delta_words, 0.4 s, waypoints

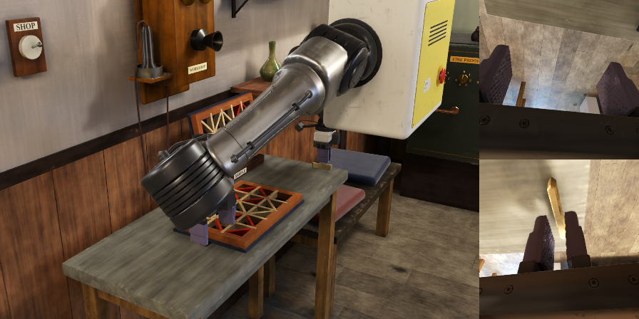R 287 626 1687, 0 100 0, 42 0 91, 16. L -59 529 999, 1 100 1, 52 -1 85, 94. Camera 668, 0 35 94, 100 1 0

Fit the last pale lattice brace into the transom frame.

R left 6 down 13 away 3 tipaway 0 open 8 L right 1 tipleft 1
